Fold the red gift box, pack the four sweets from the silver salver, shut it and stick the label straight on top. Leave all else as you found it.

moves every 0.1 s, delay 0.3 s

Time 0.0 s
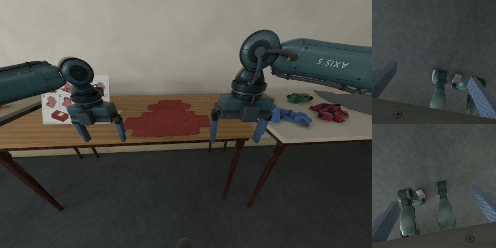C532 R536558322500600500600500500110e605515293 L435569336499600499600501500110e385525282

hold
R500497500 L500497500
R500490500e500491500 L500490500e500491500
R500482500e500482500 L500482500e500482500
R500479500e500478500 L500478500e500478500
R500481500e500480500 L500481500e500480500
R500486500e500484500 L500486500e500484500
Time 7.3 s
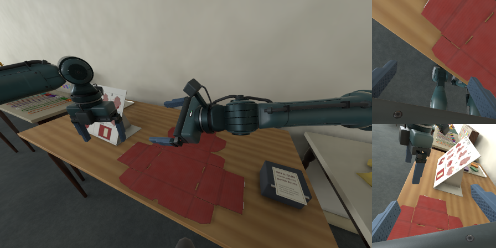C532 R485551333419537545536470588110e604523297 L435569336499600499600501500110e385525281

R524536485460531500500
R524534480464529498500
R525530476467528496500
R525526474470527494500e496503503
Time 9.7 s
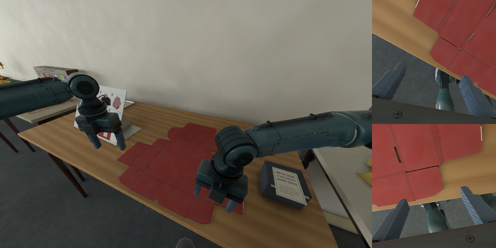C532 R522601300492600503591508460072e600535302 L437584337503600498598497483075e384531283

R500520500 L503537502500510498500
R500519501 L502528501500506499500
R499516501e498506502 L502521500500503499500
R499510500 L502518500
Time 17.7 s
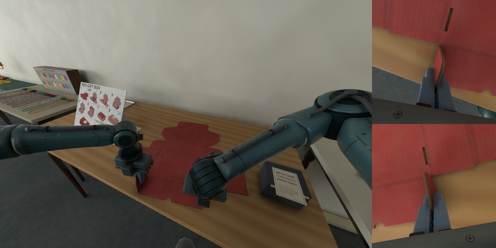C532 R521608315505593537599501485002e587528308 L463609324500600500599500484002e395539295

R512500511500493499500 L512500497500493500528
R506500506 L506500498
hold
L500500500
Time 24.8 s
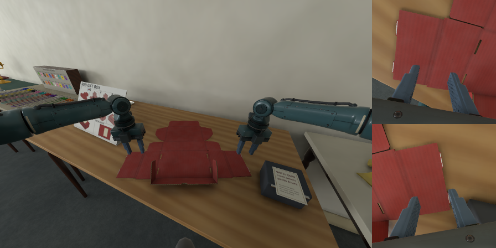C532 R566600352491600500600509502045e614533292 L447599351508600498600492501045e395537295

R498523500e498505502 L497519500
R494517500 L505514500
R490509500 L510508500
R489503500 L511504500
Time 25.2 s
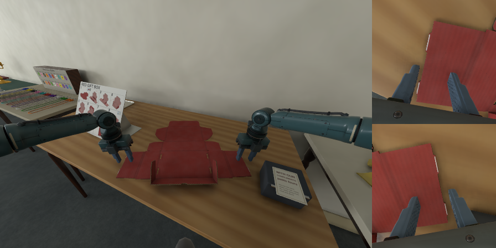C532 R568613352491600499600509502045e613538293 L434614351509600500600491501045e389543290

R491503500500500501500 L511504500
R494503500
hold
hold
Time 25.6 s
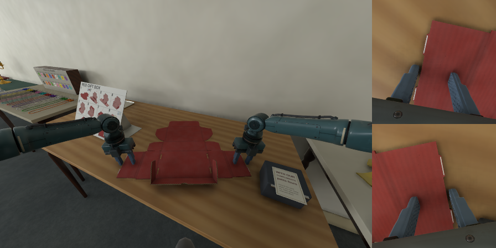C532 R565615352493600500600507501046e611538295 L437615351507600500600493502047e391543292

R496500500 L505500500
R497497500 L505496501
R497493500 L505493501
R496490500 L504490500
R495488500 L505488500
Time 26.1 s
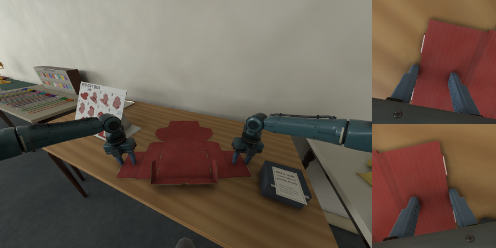C532 R565615352493600500600507501047e611538294 L437615351507600500600493501047e391543291

R494486500 L507487500
R492485500 L509485500
R489485499 L512484500
R486485499 L514485500
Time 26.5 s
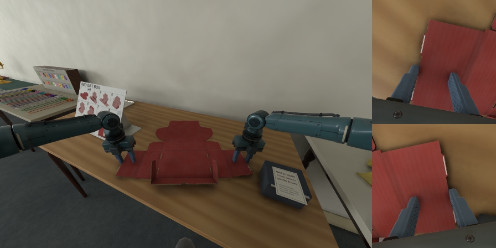C532 R564611352492600500600508501047e612536294 L438611351508600500600492502047e391542291

R484485499 L516486500
R481487499 L519487500
R480490499e493493505 L521490500
R480494499e493494505 L521494500
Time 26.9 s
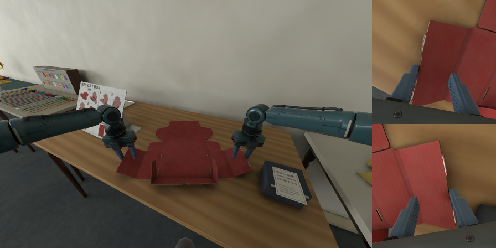C532 R562605352493600500600507501048e611534294 L440605352507600500600493502048e392539292

R481498499 L520498500
R483501499 L518501500
R486504499 L515503500
R490506499 L511506500
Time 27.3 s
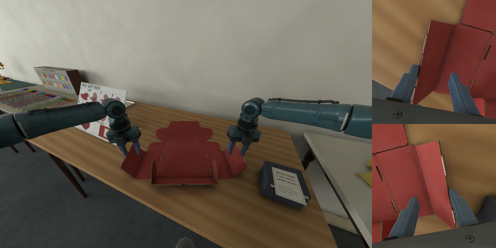C532 R555600352493600500600507501047e608531297 L447600352507600501600493502047e395538295

hold
L504508500
hold
hold
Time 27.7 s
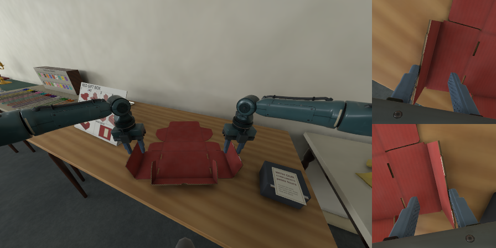C532 R552598352493600501600507501046e606531298 L450598352507600501600493502047e396537297

R505510500 L496510500
R512512500 L488512500
R517513500 L483513500
R519512500 L481512500e489503490
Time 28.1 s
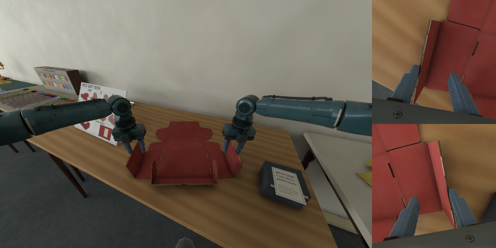C532 R552598352493600501600507501046e607531298 L450598352507600501600493502046e396537296

R519510500 L482510500e491502492
R517505503 L483504502e493500493
R509495515e496498503 L490495515
R499488529e481494515 L500488530
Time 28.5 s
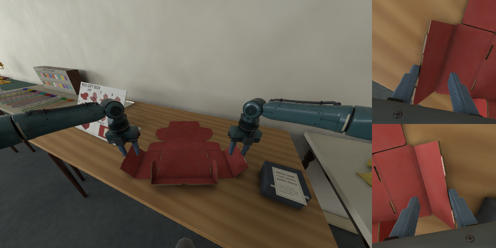C532 R560602352492600500600508502045e611533294 L442602351508600500600492501045e392538292

R483491542 L516492542
R471501547 L528502547
R466513545 L533513545
R468523537 L531523538
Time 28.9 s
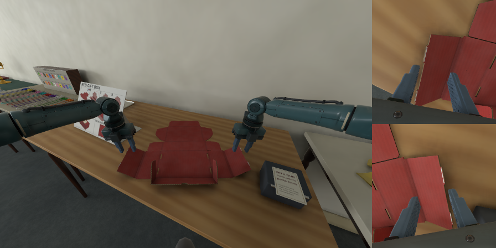C532 R562599361491600500600509501045e603533300 L440600361509600500600491501045e399538298

R477529522 L523529523
R487531508 L514531509
R492526502 L508526502
R491519501 L508519500
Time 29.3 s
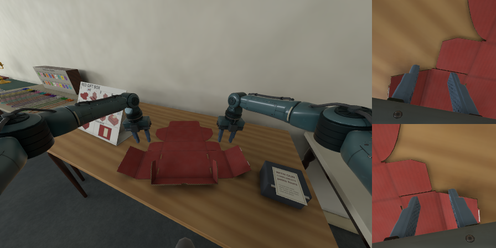C532 R548606378491600499600509502045e581541311 L453606378509600500600491501045e421544310

R490510500 L510511500
R489504499e494498501 L511505500
R491504500 L511505500
hold
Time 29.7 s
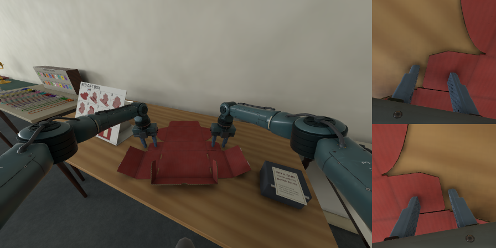C532 R544616380492600500600508501046e578546312 L457616380508600500600492502047e425549311

hold
hold
R496502501 L506502501
R496500502 L506500502
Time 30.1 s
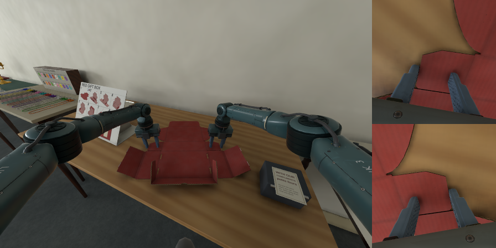C532 R542616380492600500600508501046e576545313 L459616380507600501600493502047e426549312

R496498502 L505498503
R496496501 L505496501
R496493500 L505494500
R495492499 L505492500
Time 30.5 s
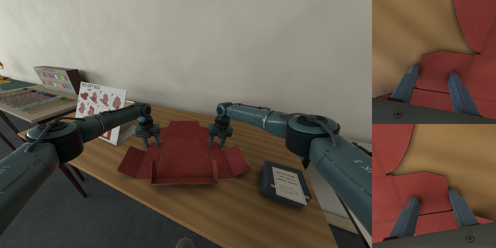C532 R542616380493600499600507501047e575545312 L459615380507600500600493502047e427549311

R495490499 L506489500
R493487499 L507487499
R491485499 L509485499
R489485500500500503500 L511485500e504489502
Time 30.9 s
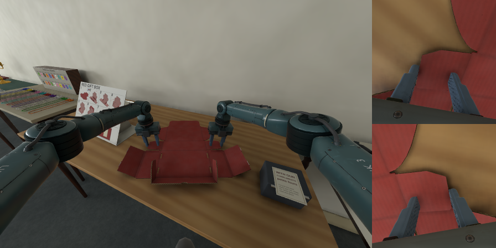C532 R542612380492600500600508501047e576544312 L459612381507600500600493502047e427547311

R486485500500500504500 L514485500500501496500
R483485499500499505500 L517485500500501494500
R480487499500499507500 L521487500499500493500
R477490499500499508500 L524489500499500493500
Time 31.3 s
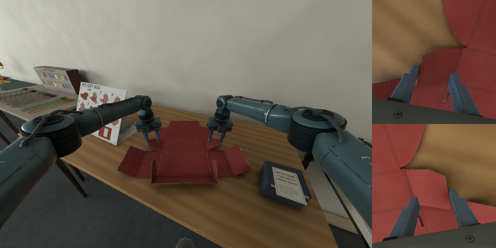C532 R539606380491600500600509501047e575541313 L462606381509600501600491501047e427543312

R474494499499499507500 L527493500500501492500
R472498499499499507500 L528498500500501492500
R472503499499500507500 L528504500499500492500
R473509499499500508500e493504501 L527509500499500493500
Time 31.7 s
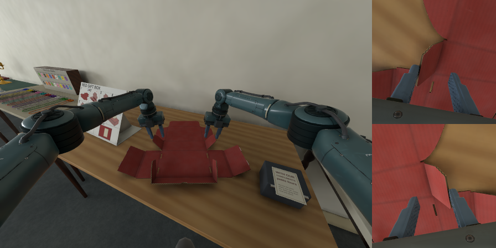C532 R532598381483599500599517501046e574539313 L469598381517599501599483501047e429541313

R475515499499500507500e494509501 L524515500499500493500
R479521499499500506500e496514501 L521520500499500493500
R483525499498500506500e495515501 L517524500499500494500
R486524500498500506500 L515523501499500494500
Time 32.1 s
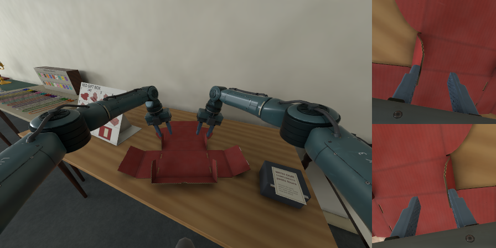C532 R521596381474597501597526501044e570539314 L481596382526596501596474501044e434542314

R486511500500500507500 L515511500500500494500
R488510499501500506500 L512511500501500494500
R491514500500500505500 L509514501501500495500
R494513500500500505500 L506513501500500495500
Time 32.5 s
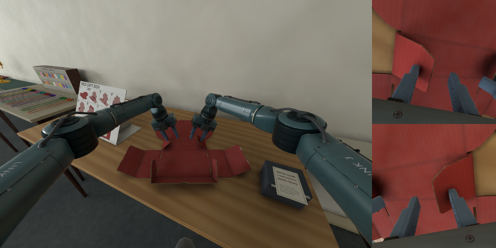C532 R514604380465594499594535501045e568545314 L488604381534594500594466501046e436548313

R496511500500500504500 L504510500500500496500
R498508500500500503500 L502509500500500497500
R499505500 L501505500
hold
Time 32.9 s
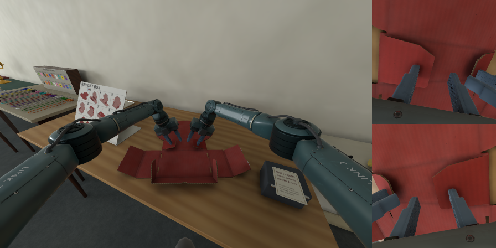C532 R511610379459591500591541501045e568549314 L491610381541591500591459501046e436552313

hold
R500499500500500499500 L500499500500500501500
R501495500500500497500 L498495500500500503500
R505488500500500496500 L495488500500500504500
R509484500500500495500 L491484500500500505500e498484501
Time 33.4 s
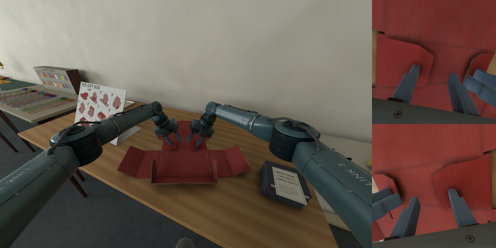C532 R511610380458591500591542501045e568550314 L491610381542591501591458501045e436553313

R514483501500500493500 L487483500500500507500
R517484501500500493500 L483484499500500507500
R519486500500500493500 L481486499500500507500
R521490500500500492500 L479490501499500508500
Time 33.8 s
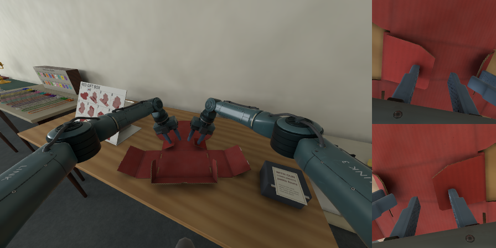C532 R513605380464593500593536501045e568545314 L488605381535594501593465501045e435547313

R525502505500500485500 L475502505499500515500
R527514509500500478492 L474514508499500522492
R519520508500500482500 L480521507500500518500
R511521505500500489492 L489522503500500511500
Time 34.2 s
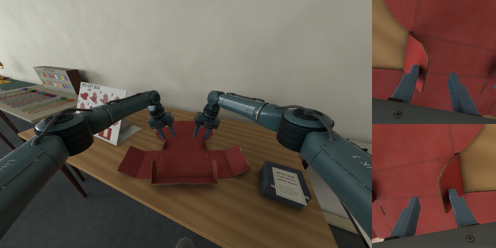C532 R523600380477597500597523501045e568541314 L479600381523597500597477501045e436543313

R505515502500500495493 L495515501500500505493
hold
hold
hold
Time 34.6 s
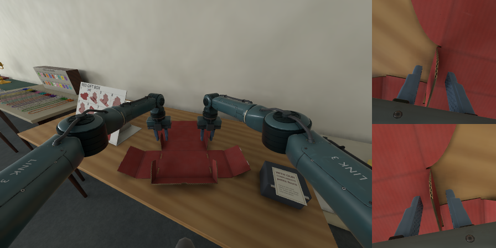C532 R530609383500600500600500501033e559545314 L472609383500600500600500501033e445546314

hold
hold
R500500500500500500492
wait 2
R499500500500500500492
hold
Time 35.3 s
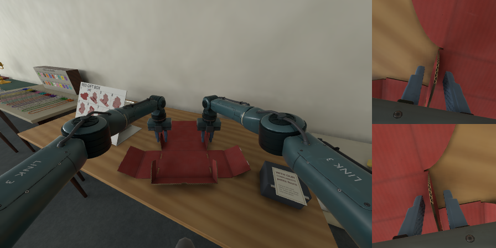C532 R530609383500600500600500501024e559545314 L471609384500600500600500501030e445546314

R500500500500500500494
hold
R500500500500500500497
hold
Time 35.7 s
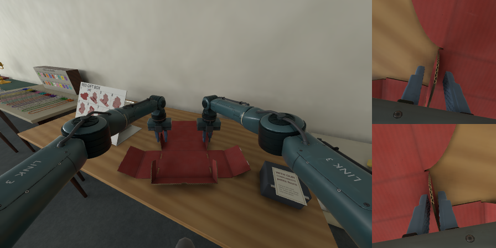C532 R530609383500600500600500501010e559545314 L472609384500600500600500501030e445546314

hold
R500499501502500500500 L500500501
R500498502506500500497 L500498501498500500500
R501497501510500500500e528483499 L501497498496500500500
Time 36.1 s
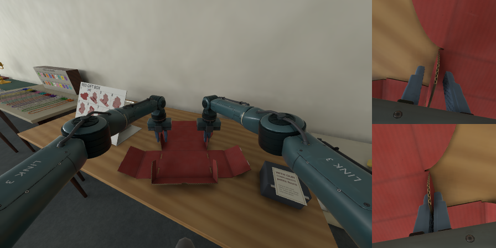C532 R530609383500600500600500501002e559545314 L471609383500600500600500501030e445546314

R501495498514500500500 L501496494495500500500
R501494496517500500500 L500495491495500500500
R500494494519500500500 L500494489494500500500
R499494493521500500500 L500495488493500500500
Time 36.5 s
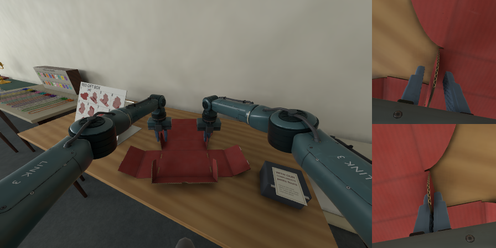C532 R530608383500599511600500501002e570538313 L472608383500600496600500501030e450547314

R499495492522499501500 L500495487493501500500
R499495491522499501500 L500496486493501500500
R499496490521500500500 L500497486493500500500
R499497491519500500500 L500499488493500500500
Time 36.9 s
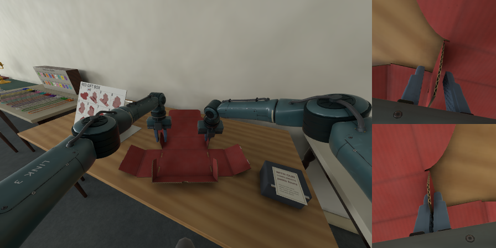C532 R530605381500592540600499500002e583530309 L472605378500599486600500501030e450546314

R500498493517499500500 L500500490494500500500
R500499496512500500500e504502499 L501500492496500500492
R499500499506500500500e501500500
L499501499500500500492
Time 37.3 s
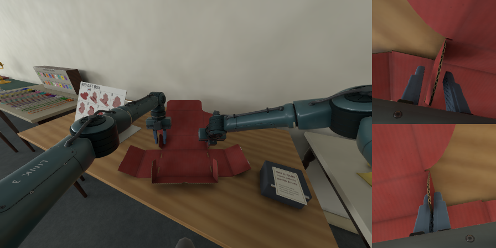C532 R530603376500576565600500501002e589528307 L472604373500597476600500501030e451546314

L500501500500500500492
R501500501 L500500501500500500493
L500500500500500500494
L500500500500500500496
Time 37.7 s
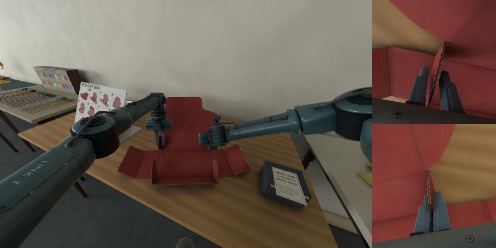C532 R530603376499571570600500501002e589528307 L472605371500597474600500501015e450546314

L500500500500500500497
hold
hold
R500500500501500500528 L500500500500500500497
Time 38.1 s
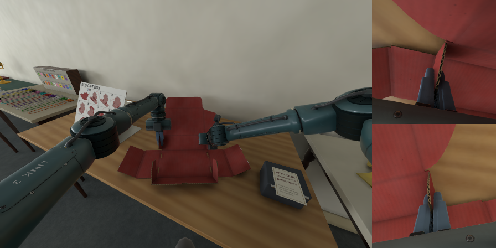C532 R530603376499571570600500501002e589528307 L472605371500597474600500500003e450546314

hold
hold
hold
hold
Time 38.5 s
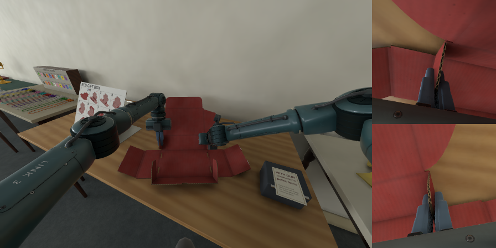C532 R530603376499571570600500501014e589528307 L472604371500597474600500501003e450546314

hold
R500495495498500500500 L500501502503500500500
R500487487495500500500 L500501501507500501500
R500476477492499499500e504491495 L499500498511499500500e451487498
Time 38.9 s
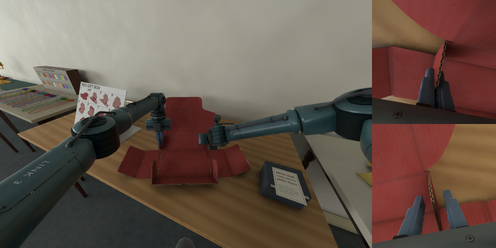C532 R530603376499571571600500501030e589528307 L472604371500596473600500501002e450546314

R500468466487497499500e511470485 L499501495515500500500
R500469462484487496540 L500503493519500500500
R499479466484472490540 L500503493521500500500
R499490472485461486540 L501504493521500500500
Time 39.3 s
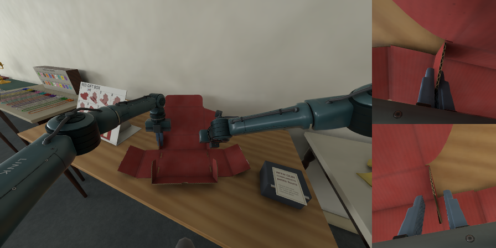C532 R530594366499579561600499503030e593520302 L471605370500599488600501501002e433542313

R499495476486457486540 L502505493522501501500
R499497478486456486532 L501506492521501501500
R501497478486455486500 L500506493520500500500
R502497477486454485500e494502504 L501506495518500500500e486497493
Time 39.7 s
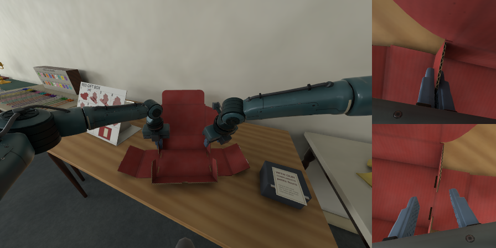C532 R530588353488592538583488554057e599514297 L471607367499598520600500501002e416539308

R502498478486455485500e488500507 L501505496515500500500
R502500481488460487500e487501508 L500503497511500500500
R502508487492472492500e490504508
R502513493495485495500
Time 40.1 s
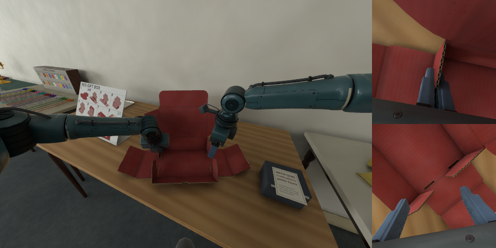C532 R530586343493599510528492596080e597515299 L472609364499589546600500501002e409537305

R501510497498494498500
hold
R500500500500500500500
hold
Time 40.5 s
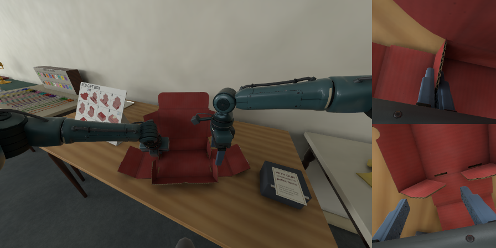C532 R531590339500600500499500600080e594517301 L472610364499587549600500501002e408538304

R500502500
R502509501500499500500
R503514501500498500500
R502513501
R500508502
